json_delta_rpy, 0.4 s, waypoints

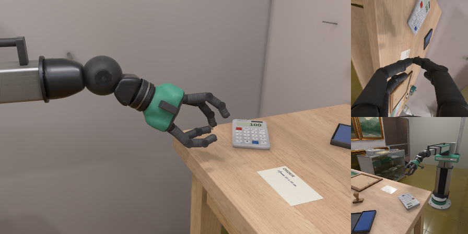R 966 -124 106, 84 -17 -52, 55 21 81, 0, tips 18 -1 143, 18 15 148, -18 41 147, -18 -13 144. Camera 664 -710 422, 33 86 -40, 93 -36 0

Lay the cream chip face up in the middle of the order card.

{"arm": {"position": {"x": 88.3, "y": -80.0, "z": -45.8}, "rotation": {"roll": -7.9, "pitch": 16.1, "yaw": -13.5}, "thumb": {"thumb_x": 0.0, "thumb_y": 2.5, "thumb_z": -1.6}, "index": {"index_x": 0.0, "index_y": -5.0, "index_z": -1.5}, "middle": {"middle_x": 0.0, "middle_y": -0.3, "middle_z": 0.0}, "ring": {"ring_x": 0.0, "ring_y": 0.1, "ring_z": 0.0}}}
